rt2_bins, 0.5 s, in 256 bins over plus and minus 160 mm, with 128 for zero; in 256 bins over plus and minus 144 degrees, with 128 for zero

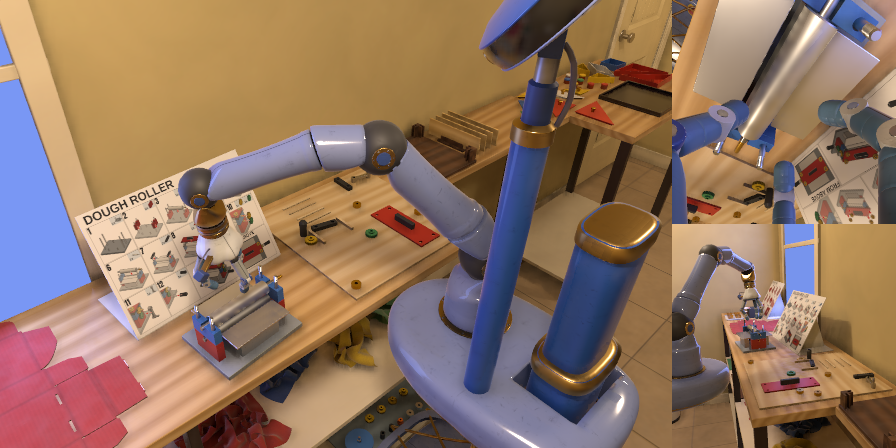R 402 401 159, 7 -17 -98, 99 12 5, 59, tips 0 -38 146, 32 19 146, -32 19 147. Base. Camera -396 796 909, 62 -53 -58, -66 -75 -1

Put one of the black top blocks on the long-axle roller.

0 151 77 124 130 128 125 186 128 137 126 118 122 126 138 122 126 128 128 128
